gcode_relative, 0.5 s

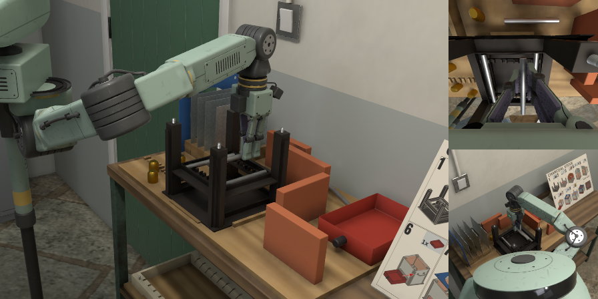R 685 -7 142, 0 0 -100, 57 -82 0, 11. Base. Camera 584 -1094 600, 4 92 -39, 100 -3 4

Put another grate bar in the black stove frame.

G91 G1 X-0.6 Y0.2 Z-29.3 A0.0 B0.0 C0.0 S0.0
